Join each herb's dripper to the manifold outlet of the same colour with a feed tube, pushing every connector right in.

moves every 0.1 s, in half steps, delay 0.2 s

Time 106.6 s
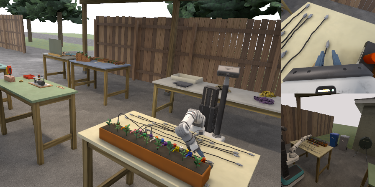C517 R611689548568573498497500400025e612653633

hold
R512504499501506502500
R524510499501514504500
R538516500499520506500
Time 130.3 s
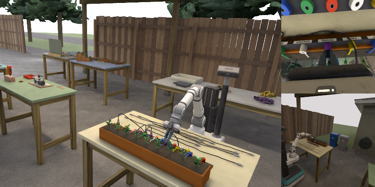C517 R550675563462578450580500440012e622612670

R499496498498500501513
hold
hold
hold
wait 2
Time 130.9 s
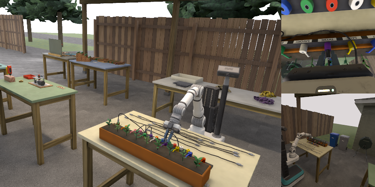C517 R550675563462577449580500440024e622612670

hold
hold
R507486505505494496500
R511470511509488493500
R516452520514482492500
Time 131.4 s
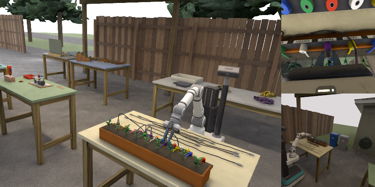C517 R550675563462577449580500440025e623612670

R520444525517480489500
R524436527521476488500
R525430529524472489500
R525432531526470487500
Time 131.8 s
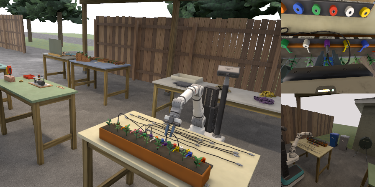C517 R554665567474584453587500450025e622611671

R523434538527472489500
R517444545528472491500
R512452551528472493500
R504468560528472493500
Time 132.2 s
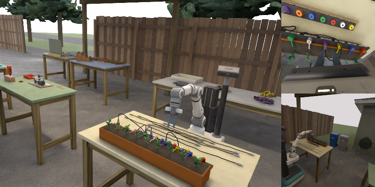C517 R559652574489593465595500469025e619614669

R499480570528472493500
R494492579528472496500
R488502586529472498500
R488508588528472501500
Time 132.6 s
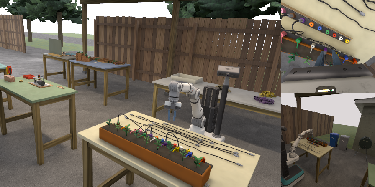C517 R559645586498598482599500488025e615617666

R485512588528472501500
R485516588530472502500
R484518586528472503500
R481518586529470505500
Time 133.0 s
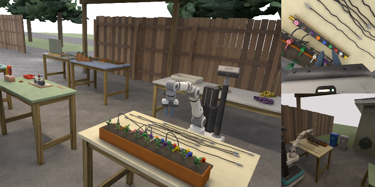C517 R557647601500600498600500506025e615614671

R483514588528470506500
R481516586527472509500
R481516586526472510500
R482518580526472510500
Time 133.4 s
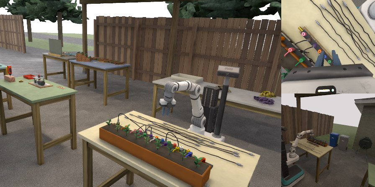C517 R553651621495598519596500529025e617611677

R481524573526472510500
R480532562526472513500
R478540553525472516500
R480550539525470516500
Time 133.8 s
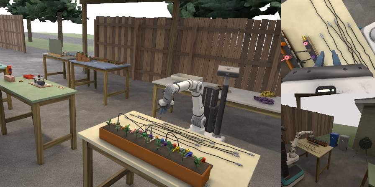C517 R550655637483593533588500547025e623606684

R479560529522470515500
R479570519521472517500
R479574512520472520500
R481574508520472520500
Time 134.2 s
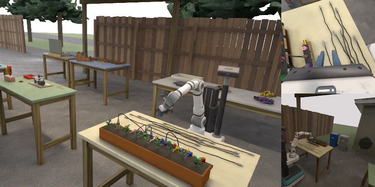C517 R545666644465584542577500564025e627604688

R482568506516474518500
R482560506514476517500
R484554505511480514500
R488544504510484513500
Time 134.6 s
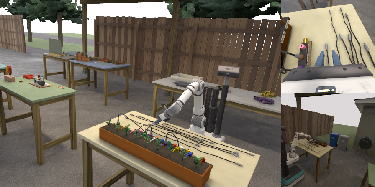C517 R542679646449573545566500576025e628604687

R491532502506488511500
R496516501502492506500
hold
R498500501500500500500
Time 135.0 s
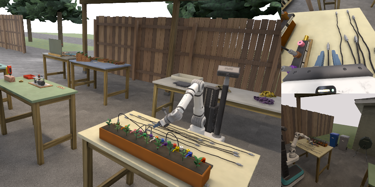C517 R539688647436565542555500583025e627604685

R500500500
hold
R494504505
R481514515500504500500
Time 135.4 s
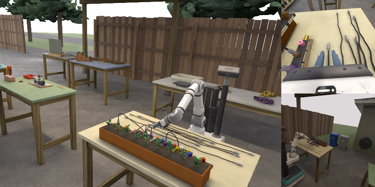C517 R539689647436565542555500584025e627604685

R464524526499506498500
R454532532499508498500
R455534533499508498500
R464536526499506498500
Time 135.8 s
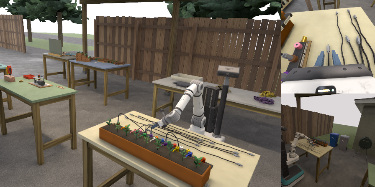C517 R534692650438565543557500582025e625605684

R477532516
R489528509
R497520502
R501510502
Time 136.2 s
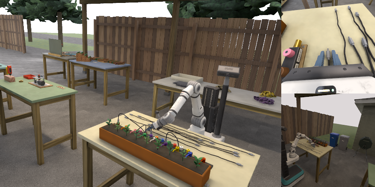C517 R528699655440566545560500580025e619608682

hold
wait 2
R500502500500502500475
hold
hold
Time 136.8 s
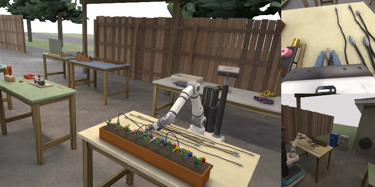C517 R528701655440566545560500580025e618608682

hold
hold
hold
hold
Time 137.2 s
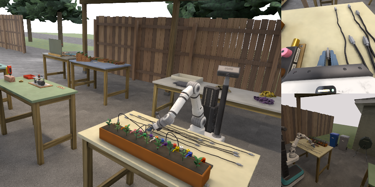C517 R528701655440566546561500580014e618609681

hold
R502488499496504495500
R503474500493510491500
R504456502489518486500
R505446503485524484500
R507438499481526482500
R507434499480528480500
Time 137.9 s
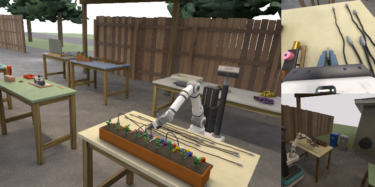C517 R528697655447571546566500576014e618608683

R507432499480528480500
R507432499479530483500
R507430499478530485500
R508430497476530486500
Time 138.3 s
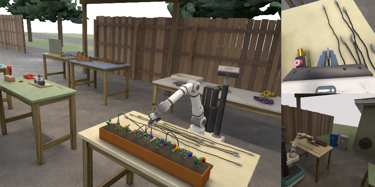C517 R529684655465583544579500562014e618607686

R506432498476528486500
R506432495474528487500
R507438489474530490500
R511444481474530490500
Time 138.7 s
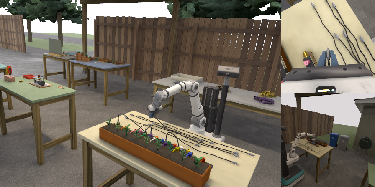C517 R531670654482592536590500545014e616607688

R515458470474528493500
R520466461474528493500
R524478450472530494500
R526488439471530495500
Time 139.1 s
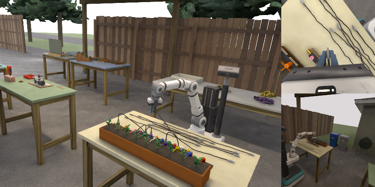C517 R533658651494598521597500526014e614607689

R530496431470528498500
R531498427472528499500
R531500427472528499500
R530500428470528501500
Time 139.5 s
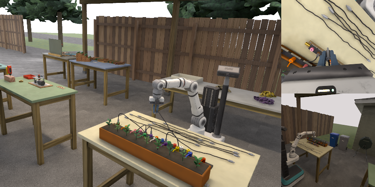C517 R538655639500600502600500505014e615607690

R527500431471528502500
R524504433471530505500
R517514441472530507500
R510524449472528507500
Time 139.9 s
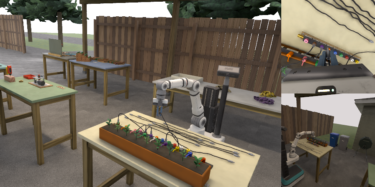C517 R544655625498599483599500485014e619605690

R502534458472528509500
R496546465472528509500
R492554473473528511500
R485560478474528513500
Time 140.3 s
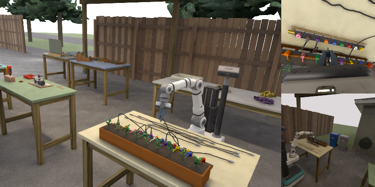C517 R546660614488593467594500465014e625603693

R482562481477528513500
R483556485480526513500
R486548488481522512500
R488540491486518511500
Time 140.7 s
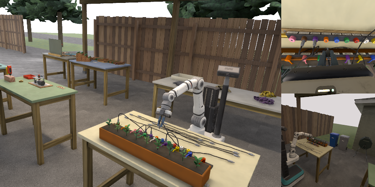C517 R544672609473585455585500448014e629601695

R491532495489514509500
R492524493492510506500
R496512495495506504500
R499504498
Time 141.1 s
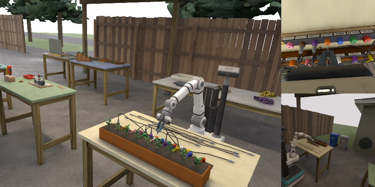C517 R541680607460578451577500437014e629601694

hold
hold
hold
R500504500
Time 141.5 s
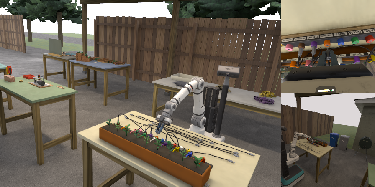C517 R541682607457576451576500435014e629602694

R498508501
R498512501
R498512501
R500514500
R500516500
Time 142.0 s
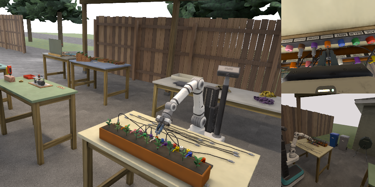C517 R540684607458576451576500435014e628602693

R500522500
R500528500503500498500
R500524500
R499526498505500496500
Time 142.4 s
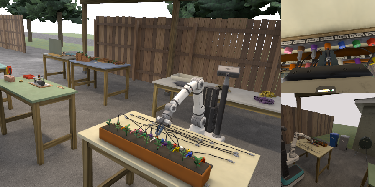C517 R540686607457576450576500435014e628602693

hold
hold
R500512500503500498500
R500506500502500499500
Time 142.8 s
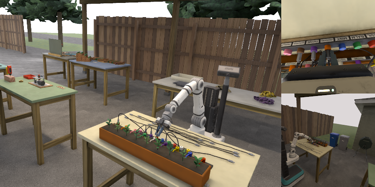C517 R540687607457576451576500435014e627602692

R500500500
R501498502
R501496502500500500500
hold
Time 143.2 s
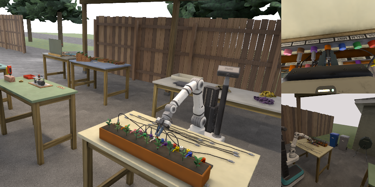C517 R540687607457576451576500434014e627602692

hold
R501496502500500500511
hold
hold
R500500500
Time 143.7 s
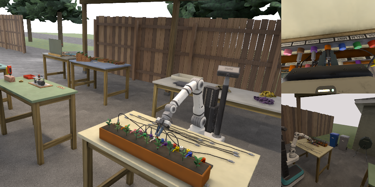C517 R540687607457576451576500434014e627602692

hold
hold
hold
R505484506505504496500
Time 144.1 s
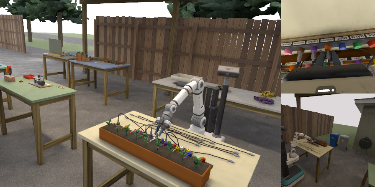C517 R540687607457576451576500434025e628602693

R511464514508510491500
R517442525513518487500
R521430530516524485500
R524420534518526481500
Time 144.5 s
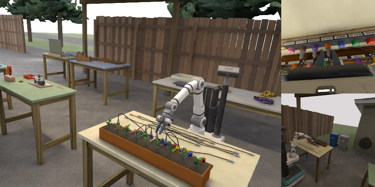C517 R542683609458579455573499431025e629602694

R528414536518528478500
R535420531519530475500
R542430521517530474500
R552446505516528475500
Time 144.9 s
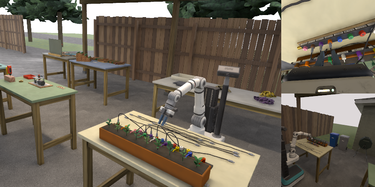C517 R547667615463589473559500419025e633600696

R562460494515528473500
R577476478513528472500
R584490467512528470500
R589502458509528470500
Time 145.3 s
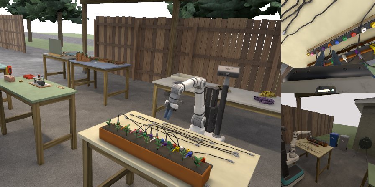C517 R558656616476596489541500409025e633601694

R592508455508528471500
R594514454506528469500
R594516451505528471500
R593520450504528469500
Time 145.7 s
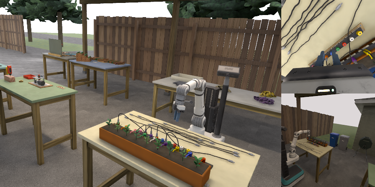C517 R576656608494600499523500403025e632603687

R594524451501528469500
R592528453501528469500
R590530452499528470500
R588532451496528470500
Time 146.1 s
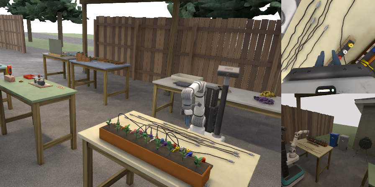C517 R592660599512599501505500400025e631605680

R588534451495528468500
R588536451494528469500
R587536449494528469500
R586536450492528471500
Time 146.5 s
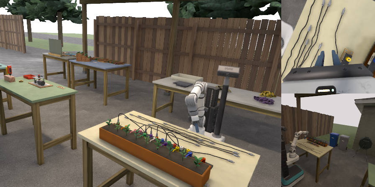C517 R612667589534594495483500401025e632606676

R584536449489530470500
R583536447488530471500
R583534447486528473500
R577536449485528474500
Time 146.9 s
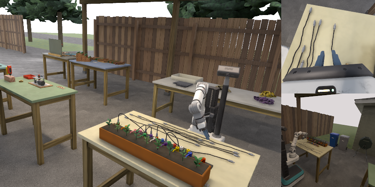C517 R630674578550585482464501407025e634607674

R570540453484528477500
R555544459485524478500
R541544465486520483500
R527542473489516486500
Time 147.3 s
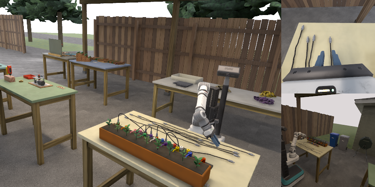C517 R645682569558573464447501415025e637607673

R521532481491514489500
R510520490
hold
hold
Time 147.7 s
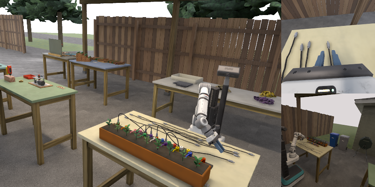C517 R650689564560565453438501421025e638608671

hold
R515508490499498498500
R531516478499494498500
R545526467499492498500
R547530463499490498500
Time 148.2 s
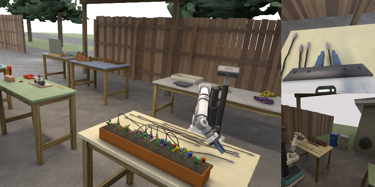C517 R652690562561564453439501421025e638608670

R545532467499492498500
R535532473499494498500
R520530487
R506526495
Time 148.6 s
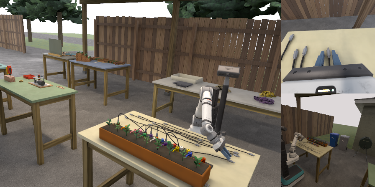C517 R661697556564563457443501418025e640613661

R500516500
hold
hold
R500502500501500502475
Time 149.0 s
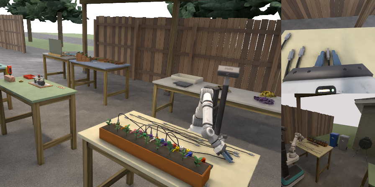C517 R663701554565563457444500417025e640615658

R500500500
R500500500
hold
hold
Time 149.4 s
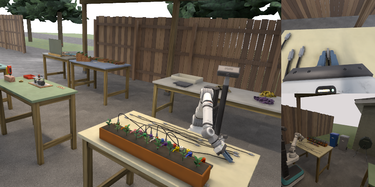C517 R663701554564563457444500417014e640615658

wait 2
R500478503502496503500
R498454504505492509500
R489428509507486512500
R476420514508484517500
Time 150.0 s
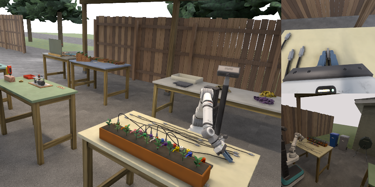C517 R663700555564564458445501417014e640615658

R444426526510482520500
R420436538512480521500
R401448545512480521500
R398454545509480521500
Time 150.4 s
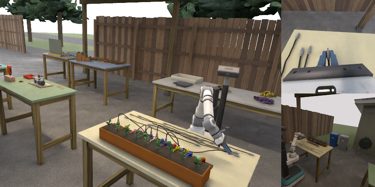C517 R658685557561573468454499411014e640612662

R398454548507480522500
R396454546507478522500
R396454546507478522500
R396454546507480522500
